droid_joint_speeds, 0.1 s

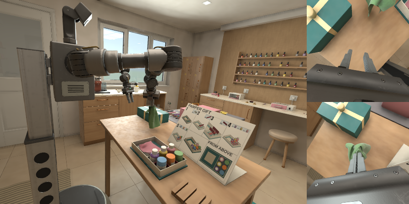R joints 101 37 -106 119 -54 -17 127, 540 -144 222, 38 34 -86, 67 -75 0, 2. L joints 99 27 -106 117 -58 -7 117, 490 94 194, 16 -30 -94, -88 -48 0, 35. Torso joints 805. Base. Camera -50 -936 466, 59 78 -22, 80 -59 8

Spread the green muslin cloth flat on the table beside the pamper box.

[0.19, 0.16, 0.13, 0.11, 0.05, 0.46, -0.51, 1.00, -0.01, 0.00, -0.01, 0.00, 0.01, -0.02, -0.01, 0.68, 0.008, 0.000, 0.000, 0.00]
